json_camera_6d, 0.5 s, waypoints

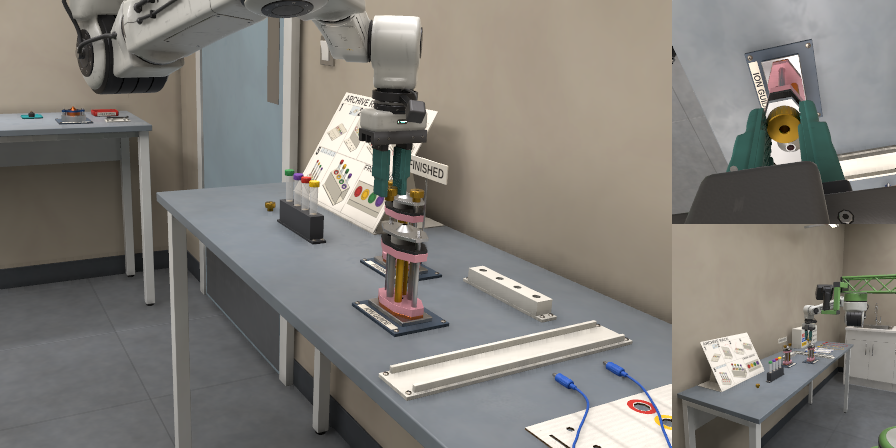R 86 -58 1125, -3 96 28, 90 -10 43, 24. Base. Camera 1277, 3 -96 -27
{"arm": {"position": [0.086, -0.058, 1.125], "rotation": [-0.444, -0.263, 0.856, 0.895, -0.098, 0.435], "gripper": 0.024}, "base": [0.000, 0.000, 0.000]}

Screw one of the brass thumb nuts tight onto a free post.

{"arm": {"position": [0.121, -0.035, 1.048], "rotation": [-0.670, -0.228, 0.707, 0.742, -0.163, 0.651], "gripper": 0.000}, "base": [0.000, 0.000, 0.000]}
